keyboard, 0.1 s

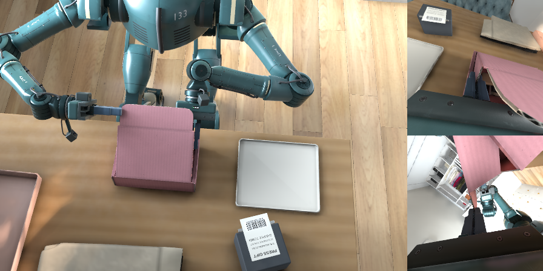R -226 1138 638, 100 -1 -8, 6 81 58, 2. L -21 1221 579, -7 56 -83, -100 -4 6, 3. Base. Camera 1315, 1 90 45, 100 -1 0

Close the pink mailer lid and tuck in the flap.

R> x2 L> z21
